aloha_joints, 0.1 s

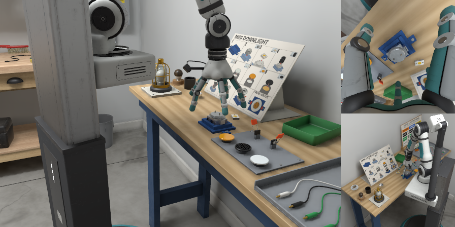R joints 36 15 140 1 22 -24, 340 -204 84, 4 -2 -100, 97 -24 4, 158, tips 0 -90 147, 109 -36 132, 52 72 147, -52 72 147, -108 -35 133. Torso joints 769. Base. Camera -349 -864 405, 56 75 -36, 80 -60 0
[0.637, 0.267, 2.444, 0.025, 0.388, -0.422, 1.00, 0.000, -0.090, 0.147, 0.109, -0.036, 0.132, 0.052, 0.072, 0.147, -0.052, 0.072, 0.147, -0.108, -0.035, 0.133, 0.769, 0.000, 0.000, 0.000]

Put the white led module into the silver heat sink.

[0.637, 0.267, 2.444, 0.025, 0.387, -0.422, 1.00, 0.000, -0.091, 0.146, 0.113, -0.037, 0.129, 0.053, 0.073, 0.146, -0.053, 0.073, 0.147, -0.113, -0.036, 0.129, 0.769, 0.000, 0.000, 0.000]
